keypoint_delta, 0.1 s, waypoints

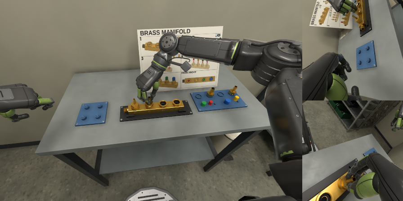R -7 382 359, 2 100 0, -82 2 -57, 3, tips 14 36 124, 24 54 125, 6 55 125, -9 40 58, -21 40 53. L -368 325 245, -23 93 30, -80 0 -61, 22, tips 17 -21 106, 17 -73 107, 6 -43 74, -10 -40 66, -21 -39 60. Base. Head -7 47. Camera 1346, 0 74 68, 100 0 0

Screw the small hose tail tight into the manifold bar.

R501499501498501488499501510t503509497i499496499m500495498r499501499l500500499 L499500499498500499505499504t500500500i500500500m500500499r500499500l500500500 B500500500 E496498
